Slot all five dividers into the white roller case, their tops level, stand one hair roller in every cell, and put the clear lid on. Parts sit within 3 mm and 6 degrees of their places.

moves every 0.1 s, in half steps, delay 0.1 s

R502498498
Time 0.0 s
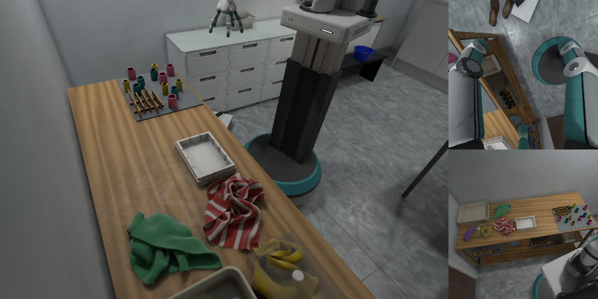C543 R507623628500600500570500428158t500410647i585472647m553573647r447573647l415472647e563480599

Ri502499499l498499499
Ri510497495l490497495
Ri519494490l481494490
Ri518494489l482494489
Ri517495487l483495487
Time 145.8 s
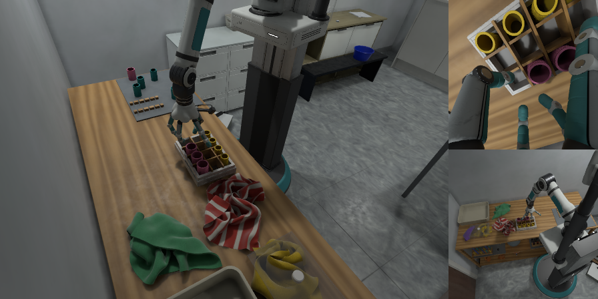C543 R466665455500600500418500443054t500465646i610465632m520528646r479528646l389464631e498513495

R431498612500498500500
R431498616500496500500i502499498l499500499
R429498616500496500500
R429498614502496500500i504499496
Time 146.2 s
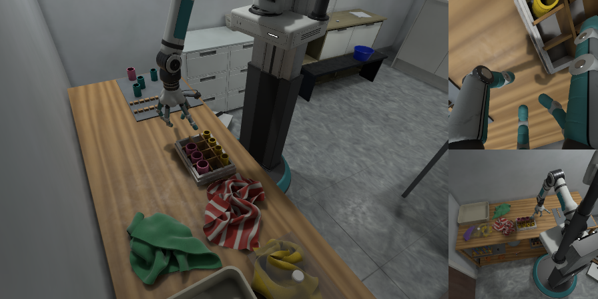C543 R453664476500600499419500441054t500465646i610465632m520528646r479528646l388463629e490511505

R429498614502496500500i504499496
R429498614500496500500
R431500616500496502500
R431500616502496502500
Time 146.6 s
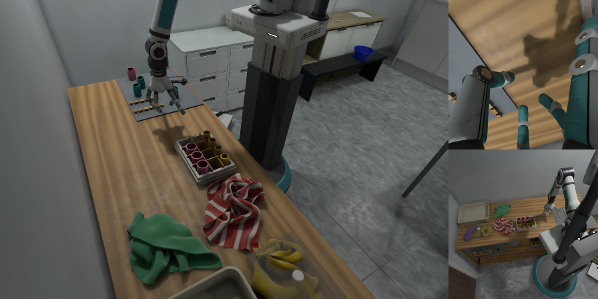C543 R438664500501600499421500439054t500465646i610465632m520528646r479528646l387464629e479510520

R429498614502496500500
R429498614502496500500
R429498614502496502500
R431498614502496502500
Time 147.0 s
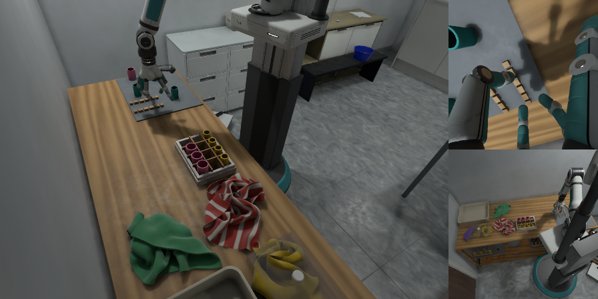C543 R422664525500600499423500436054t500465646i610465632m521528646r479528646l387464629e472513536

R431498614500496500500
R431498612500496500500
R431500612502496500500
R429498612502496502500
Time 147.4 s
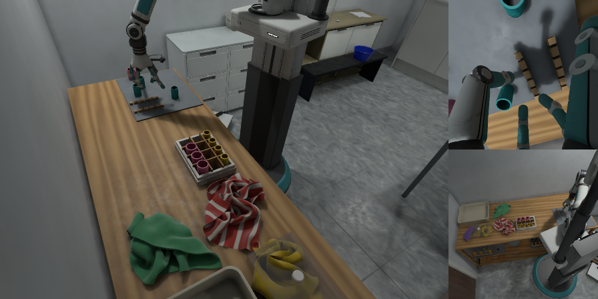C543 R405665553501600499425500434054t500465646i610465632m521528646r479528646l387464629e465520555

R431498612502496502500
R431498614502496502500
R431498612502496500500
R431498610500496500500
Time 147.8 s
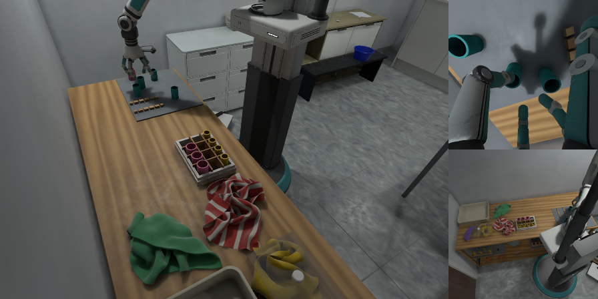C543 R391665574500600500427500431054t500465646i610465632m521528646r479528646l387464629e463528565

R436498607
R446502592
R454508573502500502500
R472518545
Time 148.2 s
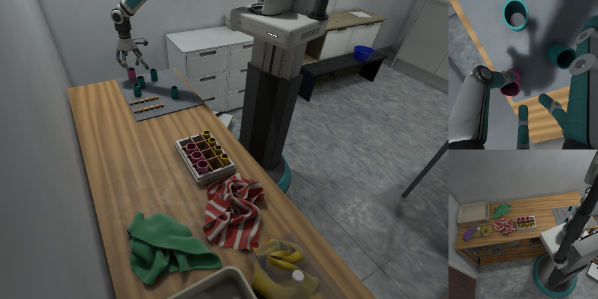C543 R378665595501600499428500430054t500465646i610465632m521528646r479528646l387464629e461545576

R489524523
R497516506
hold
hold
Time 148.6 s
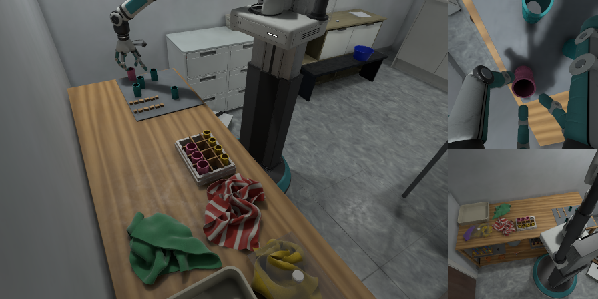C543 R375670600501600500428500430054t500465646i610465632m521528646r479528646l387464629e461557579

R502496500
hold
R502498500t500501500i503499497m500499500r501499500
R504508499t500504500m498496500r503496500
R504516499t500508500m495494500r505493500
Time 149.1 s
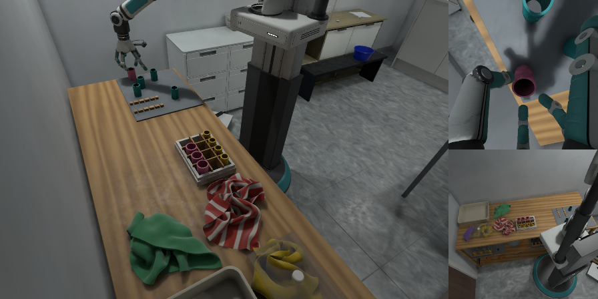C543 R375670600500600500428500430053t500465646i610465632m520528646r480528646l387463629e461558579

R504520499t500504500m497497500r503496500
R502518500t500504500m497497500r503496500
R502510500t500500501m501500500r500499500
R502498500t500505498i501499499m498496498r503496498l502500502
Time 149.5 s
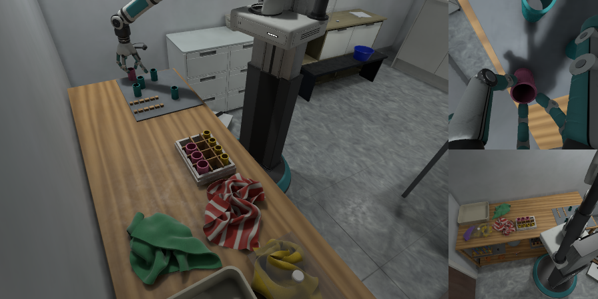C543 R375674600500600500428500430042t500471646i610464632m517524646r483523647l387464629e462562579

R504480499t500510496i498500501m495493497r505493497l506502505
R507460495t500512494i495501504m493491496r507491495
R514438482i494502505l506502505
R524426467t500511495i494502505m494491496l506502505
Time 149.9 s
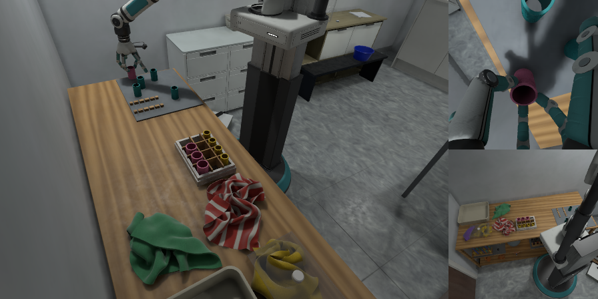C543 R376669599500600500428500431037t500474646i607465634m516522646r485521646l393465634e461551578

R540432443i494502505l506502505
R553450420500502500500i494502504l506502504
R565468402l506502504
R572482392500504498500l507502504
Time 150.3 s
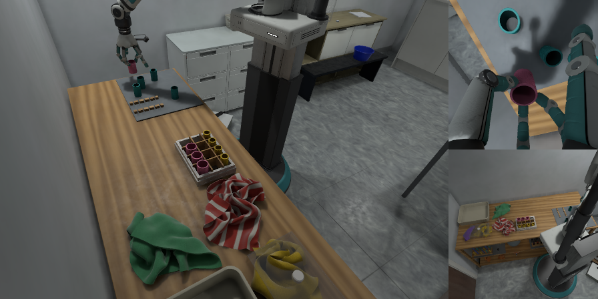C543 R382657588499600500428500431037t500474646i601467639m516522646r485521646l399467639e463532573

R575492389500504498500i496501502l507502504
R575496387498504500500i495502503l506502503
R577498387498504500500i495502503l505502502
R577498387498506498500i496502502l504501502
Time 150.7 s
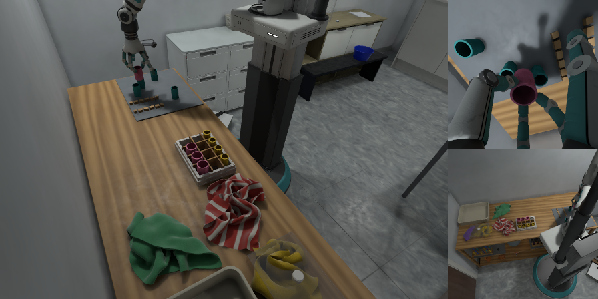C543 R400655561499600500426499433037t500474646i595469642m516522646r485521646l407470643e468514558

R575498387
R575498387500504500500i498501501m493491496
R575498387500504500500i497501501
R575498387498504500500
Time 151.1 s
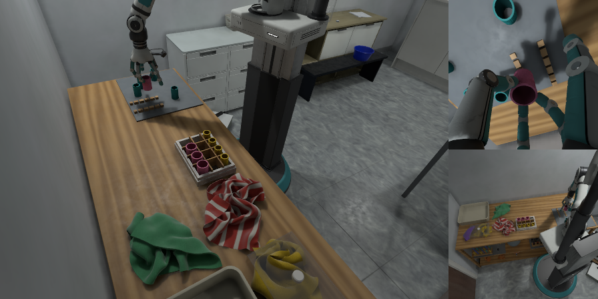C543 R414655539500600500423500436037t500474646i592471644m516522646r485521646l410471645e471509547

R575498387498504500500
R573498386498504500500
R575498387498504498500
R575498389500506498500
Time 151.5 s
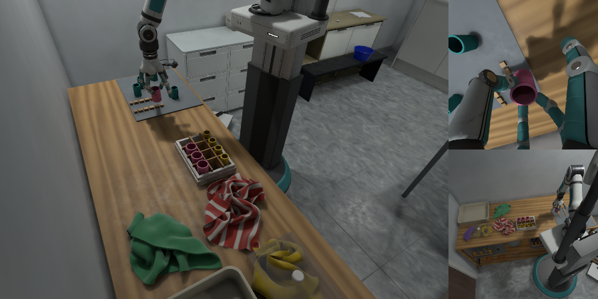C543 R429655514499600500421500438037t500474646i589471645m516522646r484521646l410471645e478504532

R573498388
R573498388498504500500
R573498386498504500500
R573498388498504500500
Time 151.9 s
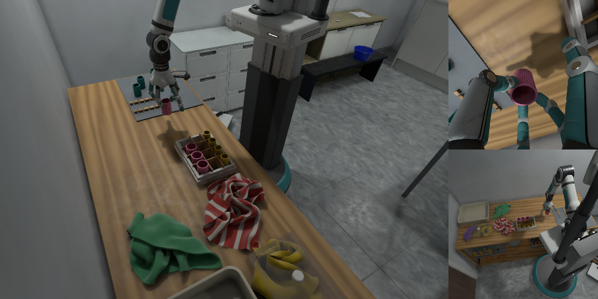C543 R445655490500600501419500441037t500474646i589471645m516522646r484521646l410471645e486503517

R573498390
R570500394498502498500
R561504405498502498500
R550508424
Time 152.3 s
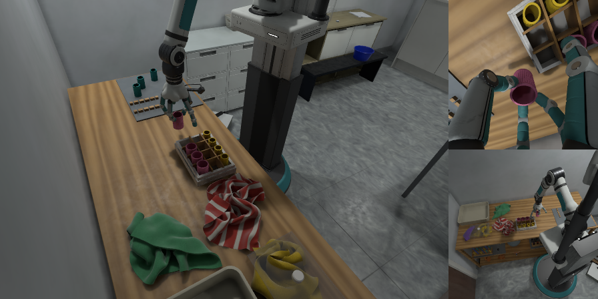C543 R462656463500600501418500443037t500474646i589471645m516522646r484521646l410471645e498506501

R532516454498500500500
R515522478
R505518495
hold
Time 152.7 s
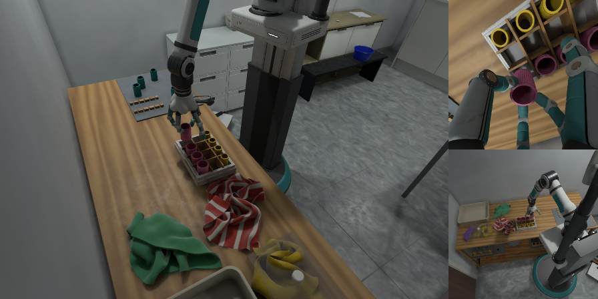C543 R468659454500600501417500444037t500474646i589471645m516522646r484521646l410471645e501509496

hold
hold
hold
R498516504
R498534504t500510496m493491495r507492496
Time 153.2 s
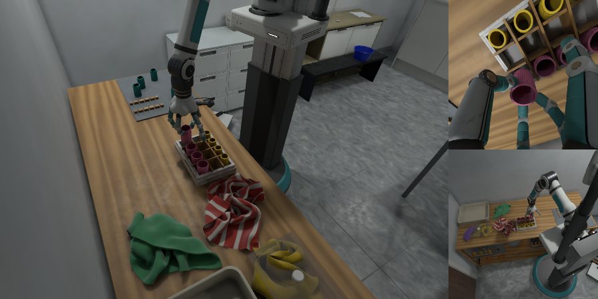C543 R468660453500600500418500443037t500474646i589471645m516522646r484521646l410471645e500510496

R499548504498500500500
R500550502
R500542502
R500528502
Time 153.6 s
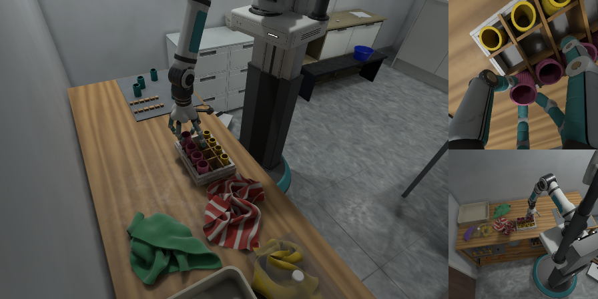C543 R468670453500600499417500443037t500473646i589471645m516522646r484521646l410471645e498517493

R499512504
hold
hold
R500498502
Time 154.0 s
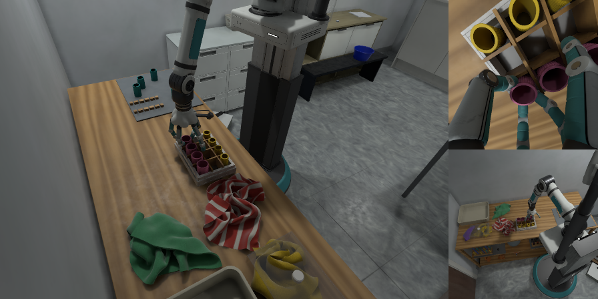C543 R468674454500600499418500443037t500473646i589471645m516522646r484521646l410471645e497521492

Rt500508497m495493496r505494497
R500500502t500503499m498498499r502498499
Rt500499500m500501500r500501500
R500500502m500501500r500501500
R502502502t500499500m500501500r500501500
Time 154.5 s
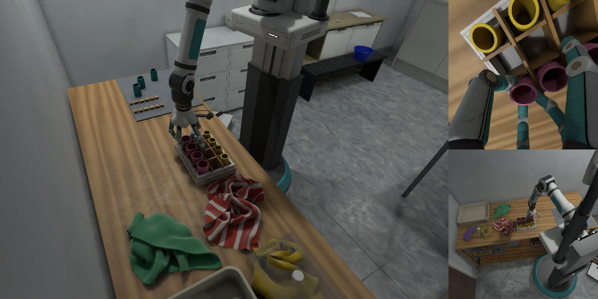C543 R468674453500600499418500443040t500472646i589471645m517523646r484522646l410471645e497521492

R502500502m501501500r500501500
Rt500497500m502502500r498502500
R500496502t500496500m503503500r497503500
R499492504i506498497r497503500l495498497
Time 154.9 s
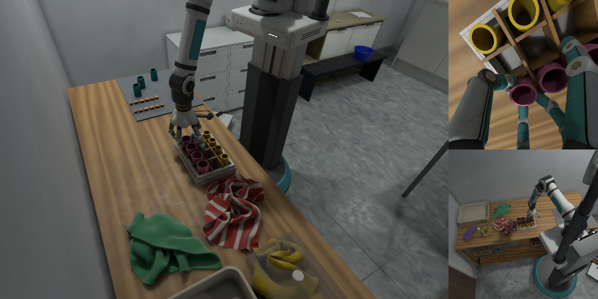C543 R468674453500600499418500443042t500470646i589471645m517524646r483523646l410471645e497521492

R499476504t500498500i513496493r498503500l487496492
R499462506i513495492m501501500l484495491
R495456524t500499500i513496491l485495490
R488460547500498500500i511496492r500501500l489497492
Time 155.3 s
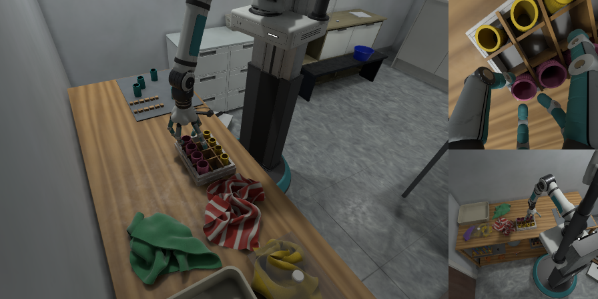C543 R468670454500600499418499443050t500467646i599468640m520526646r480526646l400467639e498517493

R480474580500494500500i508497494m500501500l493498494
R472488607500492500500i506498495
R470496625500488500500
R467498631500484500500l498499498
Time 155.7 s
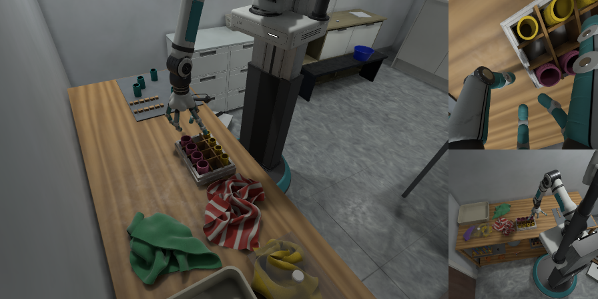C543 R464664469500600499420499441051t500466646i611464631m520527646r480527646l389464631e494509502

R467498633502482500500
R466498635502482500500
R468500635502482500500l499500499
R468500635502482500500
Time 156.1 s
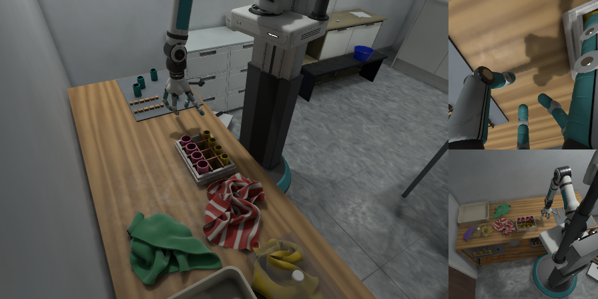C543 R457664497500600499428499431051t500466646i612464630m520528646r480527646l388463629e485505517

R466498635502482500500
R466498635502484500500
R467498633502484502500l498499498
R469500627502486502500
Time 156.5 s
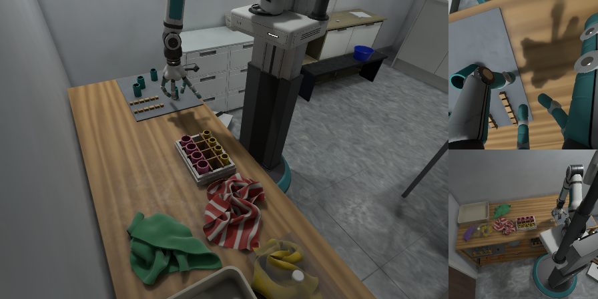C543 R450664526500600499437500422051t500466646i612464630m520528646r480527646l389464631e477504536

R473504612502490500500
R478510590502494500500
R485520556
R492524527
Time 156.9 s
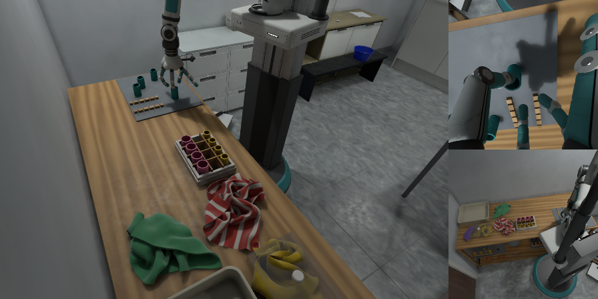C543 R444665550500600499444499417051t500466646i612464630m520528646r480527646l387463629e473505553

R499516508
R500504502
R502500500
hold
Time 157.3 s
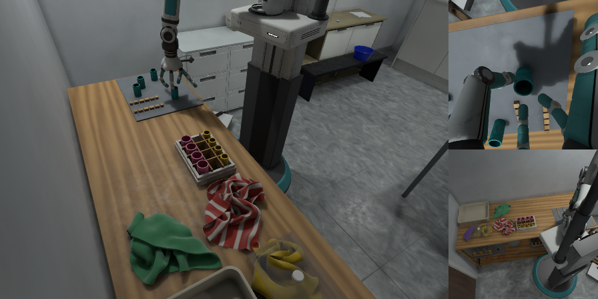C543 R443669554500600500444500417051t500466646i612464630m520528646r480527646l387463629e471508555

hold
hold
hold
R504498499
hold
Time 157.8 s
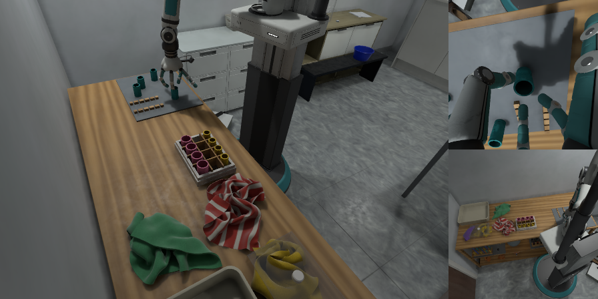C543 R443669554500600500444500417051t500466646i612464630m520528646r480527646l387463629e471508555

hold
hold
R502508500t500503500m499498500r502498500
R502520500t500507500m497495500r504495500
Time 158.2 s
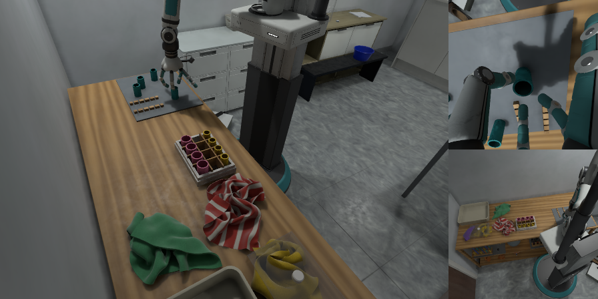C543 R443669553500600500444500417051t500466646i612464630m520528646r480527646l387463629e471508555

R502524500t500510500m495492500r506492500
R502518502t500505500m494492500r503496500
R502510502t500505500m497497500r503496500
R502500500t500501500m500501500r500499500
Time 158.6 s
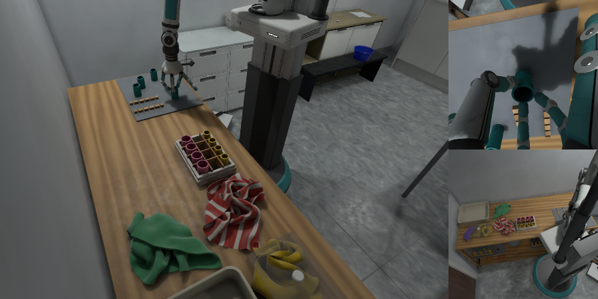C543 R443674553500600500444500417035t500475647i612464630m516521646r485521647l387463629e469512555

R502482498t500505497i498501502m498498498r503496498l502501501
R504462497500498500500t500509495i495502505m496494496r505493496l505502504
R508440483500496500500i494502505m496494497l507503507
R517430466500494500500i494502505l506502505
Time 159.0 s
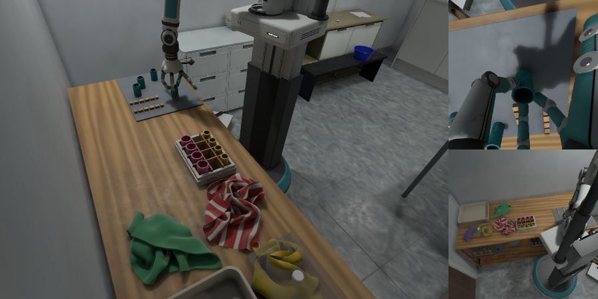C543 R443670553500600500444500417033t500477646i611464631m514520646r486520646l391464633e470509554

R530436437500488500500i494502505l505501503
R542450413500482500500t500509496i494502505m496494497r505492496l504501503
R548468393500476500500t500510496i494502504m495493497r506491496l505502504
R551482384500470498500t500511495i496501502m494492496r506491495l506502504
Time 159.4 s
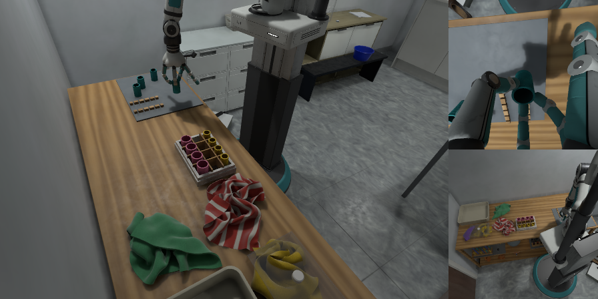C543 R448657540499600500452500412032t500477645i604467637m514520646r486520646l398467638e479498546

R554492380498468498500i498500501l502501501
R554498380498466500500i495501503
R554500380498466500500i494502504l501500501
R554498380498466500500i495502503l504501502
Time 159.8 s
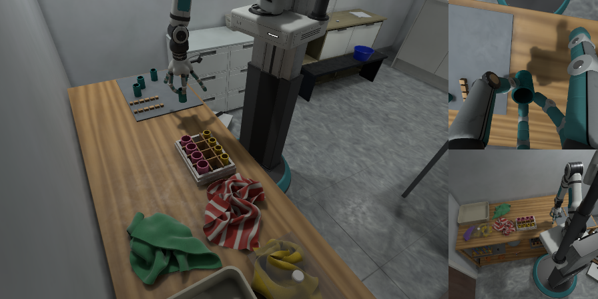C543 R459655515500600501473500404031t500477646i598468641m514520646r486520646l402468641e487495528

R554498380498466500500l503501502
R554500380498466500500l500500499
R552500378498466498500i499500500l501500500
R552500378498466498500
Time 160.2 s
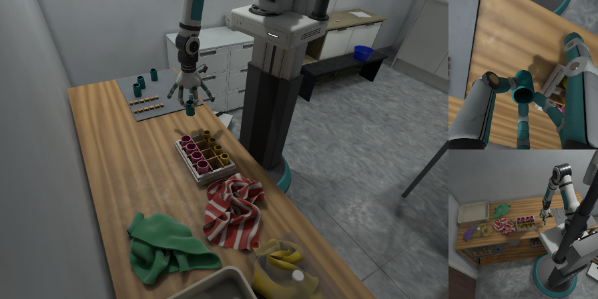C543 R471655489499600500498500400031t500477646i593470644m514520646r486520646l405469643e497497512

R552498380498466500500i498501501m494493496l504502502
R552498380498464500500
R552500380498466498500i497501501l504501502
R552498380498468498500
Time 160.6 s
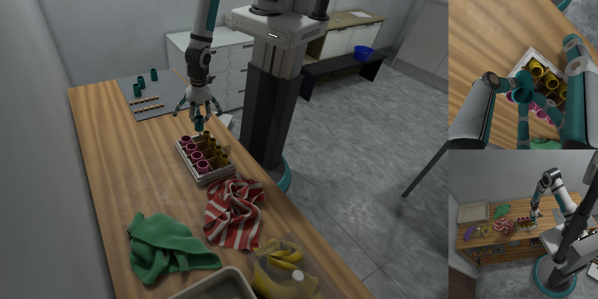C543 R484655459500600501527501404032t500477646i591471644m514520646r486520646l408471644e510502496

R551498384498472500500
R549500389498478500500
R543504405498486500500
R534508424498492500500
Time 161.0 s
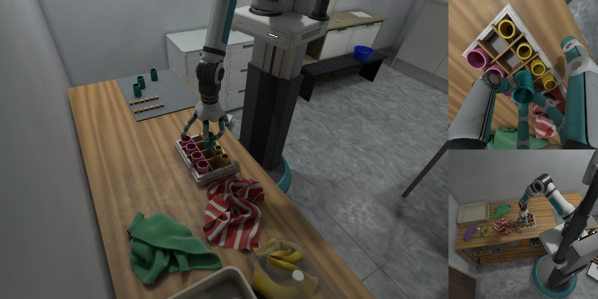C543 R493655436500600501544501410032t500477646i589471645m514520646r486520646l410470645e516508488

R520518452
R509524479
R502516496
hold
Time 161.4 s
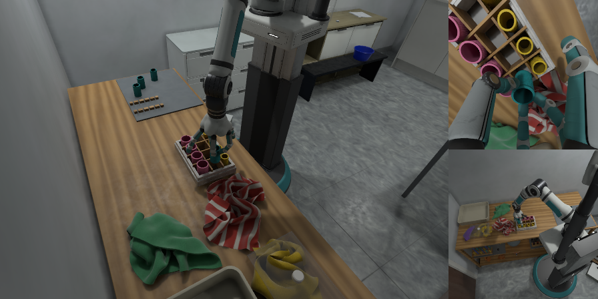C543 R498659424500600500547501412032t500477646i589471645m514520646r486520646l410470645e520515482

hold
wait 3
R499498504
hold
hold
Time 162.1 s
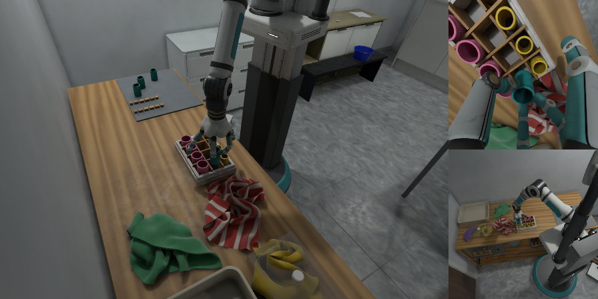C543 R498660424500600500547500412032t500477646i589471645m514520646r486520646l410470645e519516482

hold
R498514504
R498532504
R498546504
R500550502
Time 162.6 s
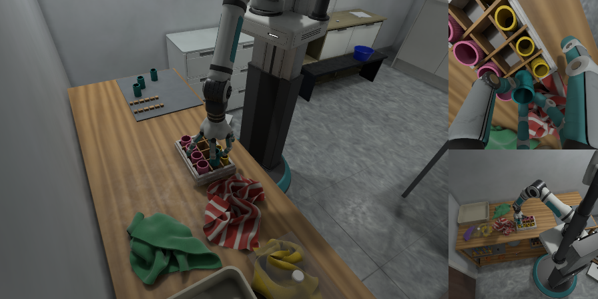C543 R498665424500600500547500412032t500477646i589471645m514520646r486520646l410470645e518520480

R500542502
R500526502r507490495l501501500
R501512504
hold
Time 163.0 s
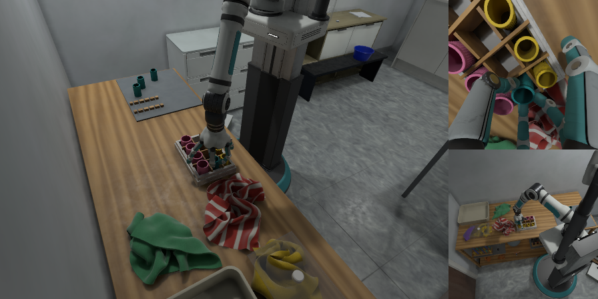C543 R498673424500600500547500412032t500477646i589471645m514520646r486520646l410471645e518526479

hold
hold
R500498502t500508496m496495497r505493496
R500500502t500503499m499498499r502497499
Rt500499500m500501500r500501500
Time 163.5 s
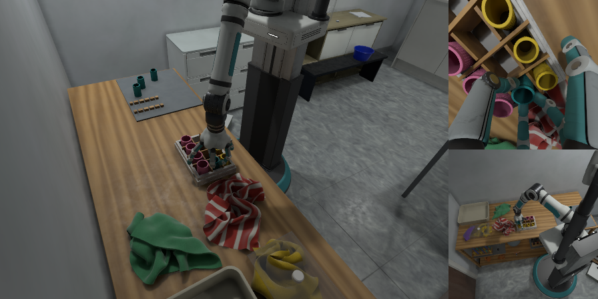C543 R498674425500600500547500412032t500477646i589471645m514520646r486520646l411471645e518526478

R500500502m500501500
Rt500499500m500501500r499501500
R500498502m501501500
R500496502t500497500i502499499m502503500r498502500l498499499
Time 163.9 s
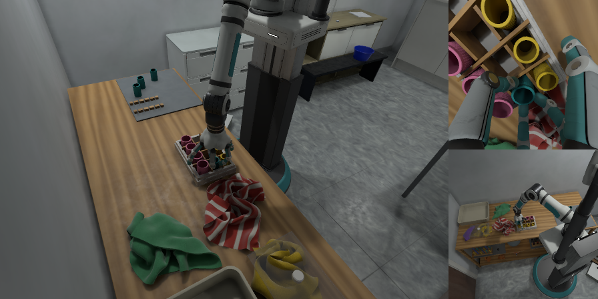C543 R498674424500600500547500412035t500475646i589471645m515521646r485521646l411471645e518526478

R499492504t500493500i509497495m504505500r497504500l491497495
R499476504i516495491r497504500l487496493
R497460506i516495490l487496492
R485456522i513496490l486495490
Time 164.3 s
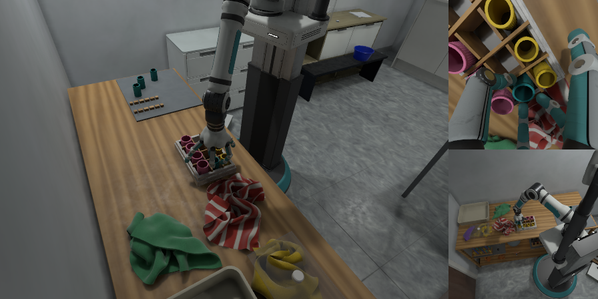C543 R498669425500600500547500412047t500468646i603466637m519526646r482525646l399468639e518523480

R468462544i508497493r499501500l489496492
R447476570i506498495
R428488589500502500500l496499497
R418496604500504500500
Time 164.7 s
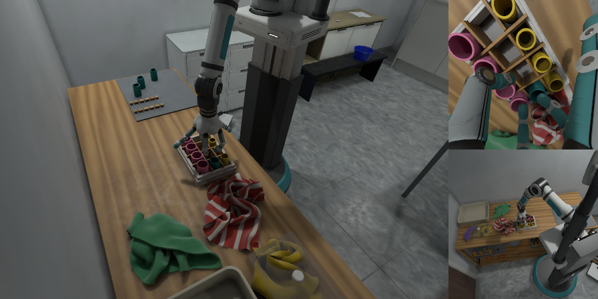C543 R489664435500600500547500412048t500468646i612464630m519526646r481526646l388464630e514516484

R415498612502506500500
R413498614502506500500
R413498612500508500500
R413498612500508500500
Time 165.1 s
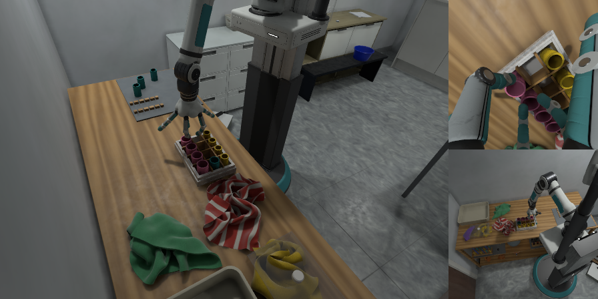C543 R471664459500600500543500410048t500468646i613463629m519526646r481526646l388464630e501511495

R413498612502508500500
R413498612502508502500
R413498612500506502500
R413498612500506500500
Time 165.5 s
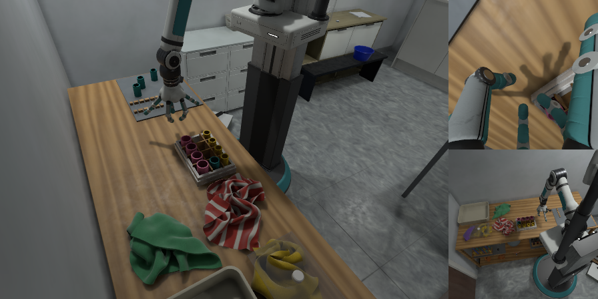C543 R452664483500600500538500407048t500468646i613463629m519526646r481526646l388464630e488510508

R413498612502508500500
R413500612502508502500
R413500612502508502500
R413498612502508500500
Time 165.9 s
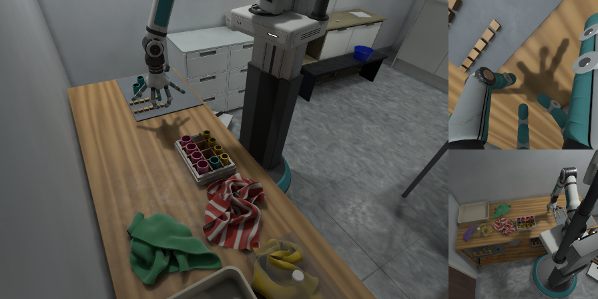C543 R430664510500600500532499405048t500468646i613463629m519526646r481526646l388464630e475512528

R413498610502506500500
R415498610500506502500
R415498610500506502500
R415498610502506500500
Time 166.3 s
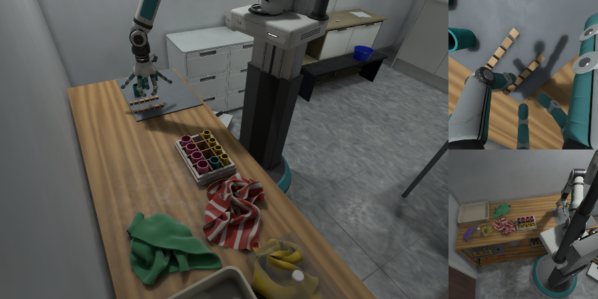C543 R414664530500600499528499404048t500468646i613463629m519526646r481526646l388464630e469515540

R418500606502506500500
R427504593
R442508575
R466516548
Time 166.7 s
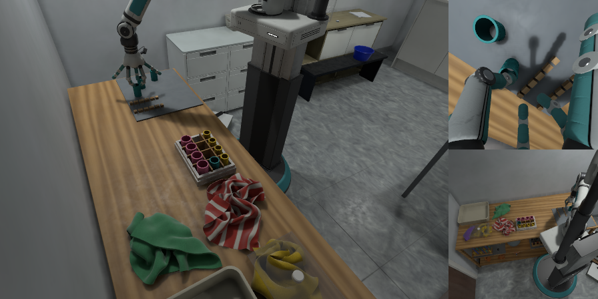C543 R397665552501600499525499403048t500468646i613463629m519526646r481526646l388464630e464524554

R485524522
R495516505
R500504500
hold
